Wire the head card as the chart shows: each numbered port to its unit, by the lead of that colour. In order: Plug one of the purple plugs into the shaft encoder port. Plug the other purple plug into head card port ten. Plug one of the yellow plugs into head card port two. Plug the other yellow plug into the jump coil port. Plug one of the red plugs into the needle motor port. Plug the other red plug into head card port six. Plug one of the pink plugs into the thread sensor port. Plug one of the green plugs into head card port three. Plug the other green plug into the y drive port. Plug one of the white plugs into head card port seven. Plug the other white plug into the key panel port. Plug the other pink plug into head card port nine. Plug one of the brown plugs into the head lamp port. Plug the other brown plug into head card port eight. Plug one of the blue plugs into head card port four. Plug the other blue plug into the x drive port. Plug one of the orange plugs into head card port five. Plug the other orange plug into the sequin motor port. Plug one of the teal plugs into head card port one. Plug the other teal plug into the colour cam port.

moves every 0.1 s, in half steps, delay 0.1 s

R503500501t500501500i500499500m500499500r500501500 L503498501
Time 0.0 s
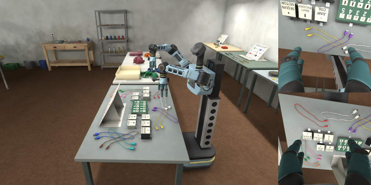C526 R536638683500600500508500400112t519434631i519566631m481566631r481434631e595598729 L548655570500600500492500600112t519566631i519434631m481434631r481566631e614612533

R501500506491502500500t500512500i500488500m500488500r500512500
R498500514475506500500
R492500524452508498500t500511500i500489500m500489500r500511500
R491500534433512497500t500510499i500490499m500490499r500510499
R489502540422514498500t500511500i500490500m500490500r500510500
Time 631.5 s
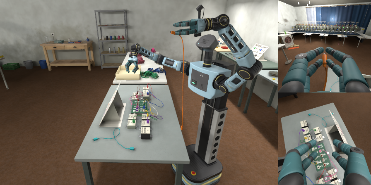C526 R482620609479583448408500538040t519472631i519528631m481528631r481472631e554611668 L546522466402510486486500599003t519510631i519490631m481489632r481511632e649575468

L507498578504572491500
L510498571507576496500
L511500564507578501500
L510500562508578507500e446518501
L510500567506578512500
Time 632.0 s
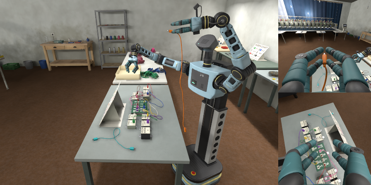C526 R481620609479583448408500538040t519472631i519528631m481528631r481472631e554611668 L546522483406516532531496595003t519510631i519490631m481489632r481511632e640577468

L511500573506574515500
L510502576502560512500
L510506571497542508500
L509522552495524503500
L509542529493512499500
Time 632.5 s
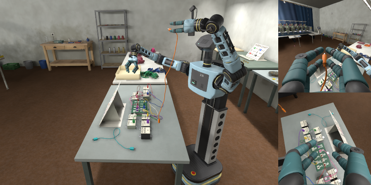C526 R481620609479583448408500538040t519472631i519528631m481528631r481472631e554611668 L548522498430509571571498571003t519510631i519490631m481489632r481511632e630580469

L506570511491504496500
L504592500492502493500
L502608499490500489500
L502612499490502489500
L502612504487502489500
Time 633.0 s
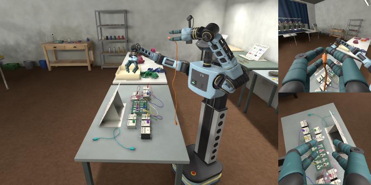C526 R482620609479583448408500538040t519472631i519528631m481528631r481472631e554611668 L549536502433514573574500567003t519510631i519490631m481489632r481511632e633588462

L501612506487502489500
L498612513487500489500
L494612519485500488500
L490610528484500486500
L487608536483502484500e503516494
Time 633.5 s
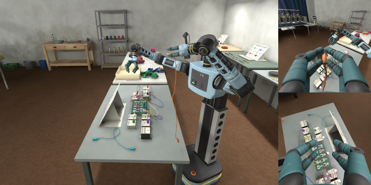C526 R482620609479583448407500538040t519472631i519528631m481528631r481472631e554611668 L548560504435525571574500567003t519510631i519490631m481489632r481511632e639598456

L485606544482502482500e499508498
L484602547482502482500
L485602549480500483500
L485602549481500485500
L486602550481500485500
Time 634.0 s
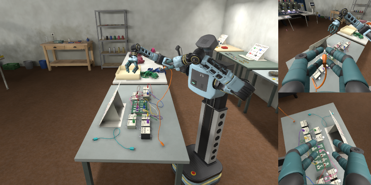C526 R481620609479583448408500538040t519472631i519528631m481528631r481472631e554611668 L544582512439541568574500567003t519510631i519490631m481489632r481511632e639601455

L486602550483500484500
L486602550482500482500e471498509
L486602550482500482500e470494511
L486602550483500484500
L487602552483500484500
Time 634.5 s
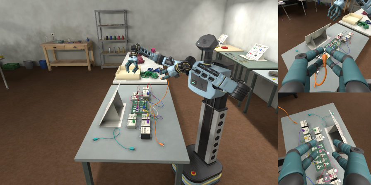C526 R481620609479583448408500538040t519472631i519528631m481528631r481472631e554611668 L540603522445556561574500567003t519510631i519490631m481489632r481511632e634602456

L487602552481500485500
L486602550481500485500
L486602550481500485500e447494528
L487600548483500484500e446494531
L488588542486500487500
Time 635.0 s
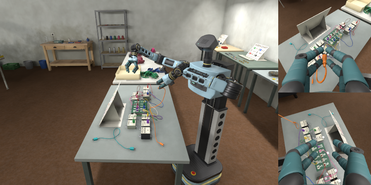C526 R481620609479583448408500538040t519472631i519528631m481528631r481472631e554611668 L537625532452569554574500567003t519510631i519490631m481489632r481511632e625601460

L493572533488500490500
L498544522493500495500
hold
hold
hold
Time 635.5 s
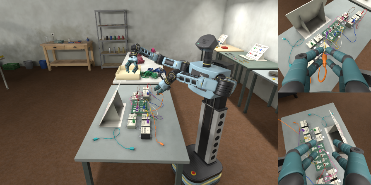C526 R481620609479583448408500538040t519472631i519528631m481528631r481472631e554611668 L534639539457576548574500567003t519510631i519490631m481489632r481511632e618601464

hold
hold
L502500499
hold
L501500497
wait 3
L526500493496494493500
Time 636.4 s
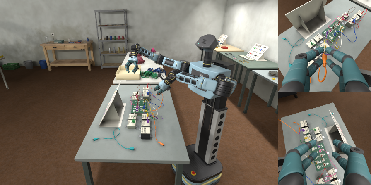C526 R481620609479583448408500538040t519472631i519528631m481528631r481472631e554611668 L534639539457576548574500567003t519510631i519490631m481489632r481511632e618601464

L548502488492488484500
L572512483485478472500
L581524478480468458500
L573542480477462451500e497460520
L559556483476456449500
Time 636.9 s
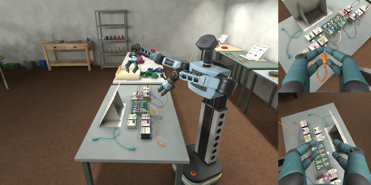C526 R482620609479582448407500538040t519472631i519528631m481528631r481472631e554611668 L543641537463584539567495574003t519510631i519490631m481489632r481511632e621598463

L541568488474454450500
L528574488475452452500
L521580489474450455500
L519584488475448457500
L519592490474448459500
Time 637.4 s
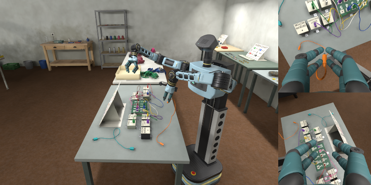C526 R481620609479583448408500538040t519472631i519528631m481528631r481472631e554611668 L552655533486598516537490592003t519510631i519490631m481489632r481511632e614593471

L521598489475452461500e440518554
L522596491481464467500e450526542
L520584492487476475500e463528528
L516556492
L511528494
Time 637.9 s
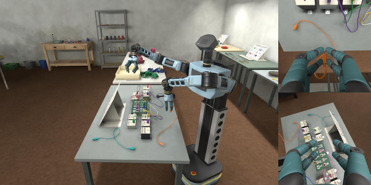C526 R481620609479583448408500538040t519472631i519528631m481528631r481472631e554611668 L556674531511599500506500600003t519510631i519490631m481489632r481511632e603596480

hold
hold
hold
hold
hold
hold
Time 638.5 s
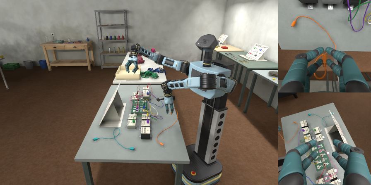C526 R481620609479582448408500538040t519472631i519528631m481528631r481472631e554611668 L557678531513599499504501600003t519510631i519490631m481489632r481511632e602598480

B501495500
B504487500
B507477500
L498500505499500498500 B510468499
B512459499
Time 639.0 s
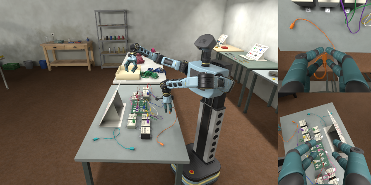C526 R478619613479583448408500538040t519472631i519528631m481528631r481472631e550611671 L554678535513599499504500600003t519510631i519490631m481489632r481511632e599598484

B515452499
B516447500
B518443499
B518439499
B519438499
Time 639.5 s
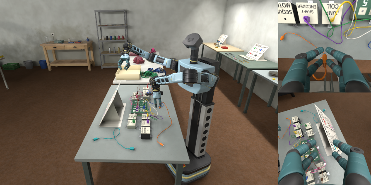C526 R460620636479583448408500538040t519472631i519528631m481528631r481472631e534611692 L536678557514599499504501600003t519510631i519490631m481489632r481511632e582598504

B518438499
B518441499
B517444499
B516449499
B513455499
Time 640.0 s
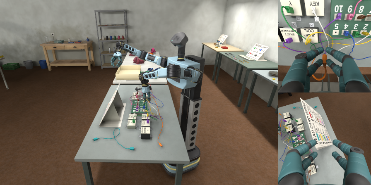C526 R440620662478582448408500539040t519472631i519528631m481528631r481472631e514611717 L515678583514599499505501600003t519510631i519490631m481489632r481511632e561598530

B511464500
B509472500
B506481500
hold
hold
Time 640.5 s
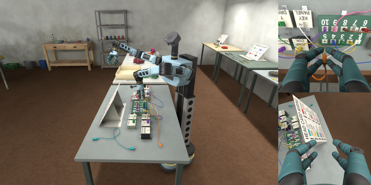C526 R429620674479582448408501539040t519472631i519528631m481528631r481472631e503611732 L505678595514599499505501600003t519510631i519490631m481489632r481511632e550598544

L505498497
hold
hold
hold
hold
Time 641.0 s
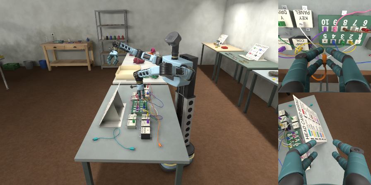C526 R430620674478583448408500539040t519472631i519528631m481528631r481472631e503611732 L505678595514599499505501600003t519510631i519490631m481489632r481511632e549598544

hold
hold
hold
L499524498500500482500
L496554497500500466500
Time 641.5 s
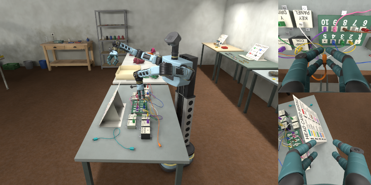C526 R430620674478583448408500539040t519472631i519528631m481528631r481472631e503611732 L505678595514599499505501600003t519510631i519490631m481489632r481511632e549598544

L498594496500502462500
L499614498499502471500
L504592498
L506552499
hold
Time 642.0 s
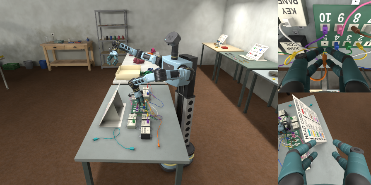C526 R429620674478583448408500539040t519472631i519528631m481528631r481472631e502611732 L505695595534594498505500600003t519510631i519490631m481489632r481511632e541612551

hold
hold
L501500497
hold
hold
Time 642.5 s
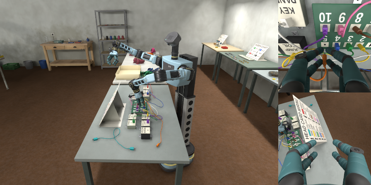C526 R430620674478583448408500539040t519472631i519528631m481528631r481472631e503611732 L505697595533594498505500600003t519510631i519490631m481489632r481511632e541613551

hold
hold
L500518500501498497500
L500538500503498496500e489522517
L500556500e489534517
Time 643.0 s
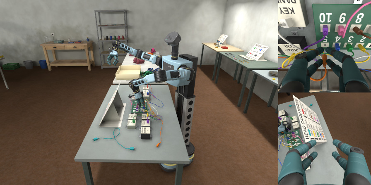C526 R430620674478582448408500539040t519472631i519528631m481528631r481472631e503611732 L505698595534594498505500600003t519510631i519490631m481489632r481511632e541613551

L501556502
L503544501500500500500
L503528501500500500500
L502516499
L502510499
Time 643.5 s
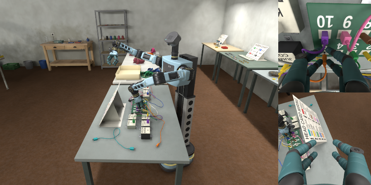C526 R430620674478583448408500539040t519472631i519528631m481528631r481472631e503611732 L505707595536593499505499600003t519510631i519490631m481489632r481511632e539619554

L502508499
L502506499501500502500
L504502498501500515500
L505500497501500529500
L506498499503500541500
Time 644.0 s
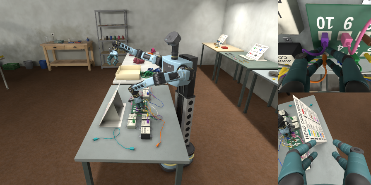C526 R430620674478582448408500539040t519472631i519528631m481528631r481472631e503611732 L504708595532595499505499600003t519510631i519490631m481489632r481511632e539620554

L508496498502500542500m500536475
L506498499503500532500
hold
hold
hold
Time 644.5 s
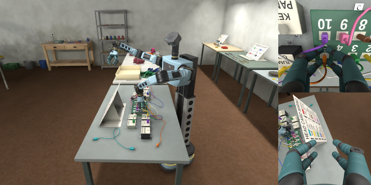C526 R430620674478582448408500539040t519472631i519528631m481528631r481472631e502611732 L505708595511599500505499600003t519510631i519490631m481489632r481511631e543613547

Lr500464475
hold
Le499496503
L501508497
L499512498
L499516498
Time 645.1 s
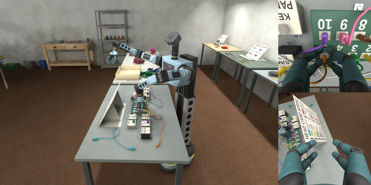C526 R430620674478582448408500539040t519472631i519528631m481528631r481472631e502611732 L505708595511599500505499600003t519510631i519490631m481489631r481511631e543613547

L499520498
L501522497
L502520499
L502514499
Lm500536476r500464476
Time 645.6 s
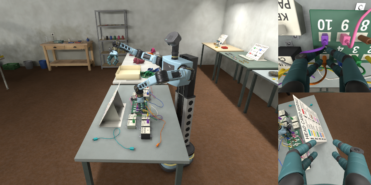C526 R430620674478582448408500539040t519472631i519528631m481528631r481472631e502611732 L505709595511599500505499600003t519510631i519490631m481489631r481511631e543614548

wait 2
L502506499
L502500499m500536477
L502498499r500464477
L502496499
hold
L502498499r500464477
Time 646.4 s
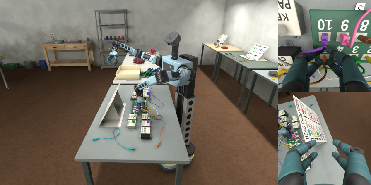C526 R430620674478583448408500539040t519472631i519528631m481528631r481472631e502611732 L505709595511599500505499600003t519510631i519490631m481488631r481511631e543613547

L502502499m500536477
L502508499t500506500i500494500m500531480r500470479
Lt500515500i500485500m500521484r500479484
Lm500519485r500482485
Li500489500m500517487r500484487
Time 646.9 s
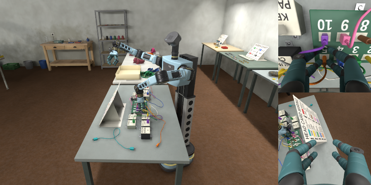C526 R430620674478582448408500539040t519472631i519528631m481528631r481472631e502611732 L505709595511599500505499600020t519519631i519483631m481488630r481512630e543614547

Lm500514489r500486489
Lm500512492r500488492
Lm500510494r500490494
Lm500508496r500492496
Lm500506497r500495497
Lm500504499r500497499
Lm500502500r500499500
Lm500500501r500501501
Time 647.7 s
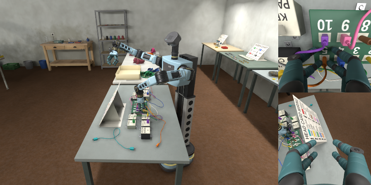C526 R430620674478583448408500539040t519472631i519528631m481528631r481472631e503611732 L504710595510599501505499600034t519525631i519475631m481487627r481513627e543614547

Lm500498502r500503502
Lm500496502r500505502
Lm500494502r500506503
Lm500492502r500508503
Lm500492502r500508502
Lr500508502
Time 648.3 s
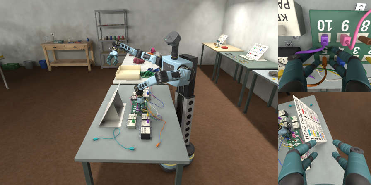C526 R430620674478583448408500539040t519472631i519528631m481528631r481472631e503611732 L504710595510599501505499600034t519525631i519475631m481480630r481520630e543614547

Lr500506501
Lr500505501
hold
Lm500499500r500503500
hold
hold
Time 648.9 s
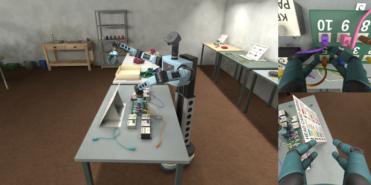C526 R430620674478583448408500539040t519472631i519528631m481528631r481472631e503611732 L504710595510599501505499600034t519525631i519475631m481475631r481526631e543614547

hold
Lr500501500
hold
L504498500
Lr500500499
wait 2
L502442499500500504500r500501500
L504384498498500510500r500501501e527426482
L504336498499500516500r500500501e542400473
L506332499499500519500e551400473
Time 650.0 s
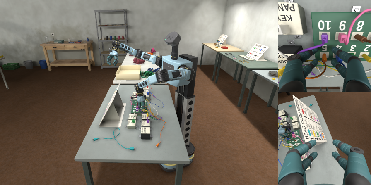C526 R430620674478583448408500539040t519472631i519528631m481528631r481472631e503611732 L504703595508600501505499600034t519525631i519475631m481475631r481526631e545609546

L507376501
L504430500
hold
hold
hold
